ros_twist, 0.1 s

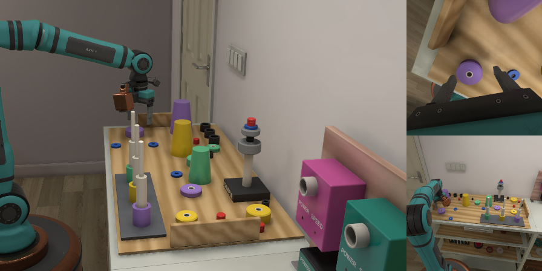R 398 380 897, 0 0 -100, 98 -21 0, 84. Base. Camera 1163 -1150 1436, -29 90 -33, 95 32 4

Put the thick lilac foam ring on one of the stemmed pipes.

twist: {linear: {x: -0.024, y: -0.012, z: -0.001}, angular: {x: 0.00, y: 0.00, z: 0.00}}
gripper: {position: 0.084}
cmd_vel: {linear: {x: 0.000, y: 0.000}, angular: {z: 0.00}}
